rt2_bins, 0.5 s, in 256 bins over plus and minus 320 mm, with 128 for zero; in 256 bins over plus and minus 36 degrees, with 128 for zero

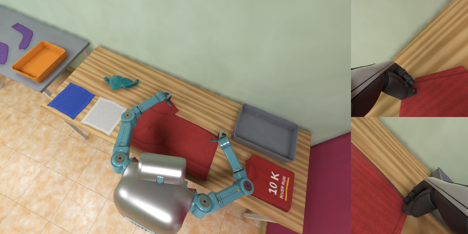R 618 -244 17, 0 0 -100, 100 2 0, 6, tips 15 34 125, 21 56 126, 4 55 125. L 732 261 16, 0 0 -100, -100 -2 0, 5, tips 15 -37 125, 21 -58 125, 4 -55 126. Base. Camera 18 -45 1296, 43 13 -90, 43 -90 8

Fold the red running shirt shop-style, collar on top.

0 127 128 128 128 128 128 255 128 131 127 128 125 127 128 126 128 127 128 128 128 128 128 254 128 126 128 128 131 128 128 130 128 128 128 128
